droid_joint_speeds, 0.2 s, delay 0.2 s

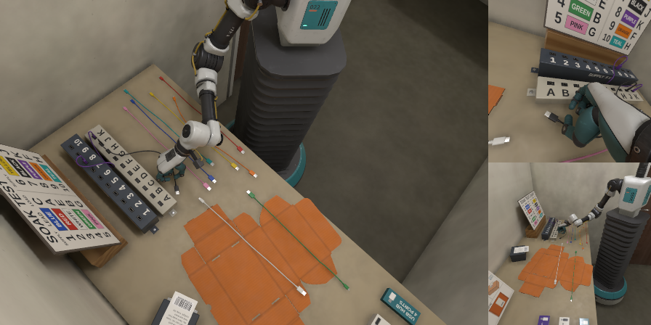R joints -5 25 95 -11 -72 89, 400 -465 866, 22 5 -97, 24 -97 0, 3, tips 17 34 107, 18 61 107, 6 43 74, -10 40 66, -21 39 60. Torso joints 458. Base. Camera 850 -373 2041, -39 13 -91, 9 99 11

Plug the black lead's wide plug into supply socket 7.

[0.00, -0.01, 0.00, -0.01, 0.00, 0.00, 0.96, 0.000, 0.000, 0.000, 0.000, 0.000, 0.000, 0.000, 0.000, 0.000, 0.000, 0.000, 0.000, 0.000, 0.000, 0.000, 0.000, 0.000, 0.000, 0.00]
